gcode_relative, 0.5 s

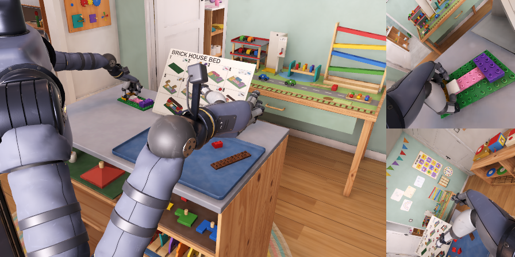R 443 -242 1174, 40 92 3, 90 -39 -19, 96, tips 15 -12 123, 21 106 124, 4 106 125, -13 107 122, -28 104 102. L 452 688 800, 1 -4 -100, -90 -43 1, 23, tips 17 -20 106, 17 -73 108, 6 -44 70, -10 -41 62, -22 -40 55. Base. Camera 123 -782 1421, 36 80 -47, 92 -40 2

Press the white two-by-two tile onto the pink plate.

T2 G91 G1 X0.4 Y-0.6 Z8.1 A0.0 B0.0 C0.0 S8.7
T2 M100 (thumb) 0.7 -7.1 -0.3
T2 M100 (index) 1.0 9.2 -0.8
T2 M100 (middle) 0.0 0.2 0.2
T2 M100 (ring) 0.0 0.0 2.2
T2 M100 (little) 0.2 -0.2 1.6
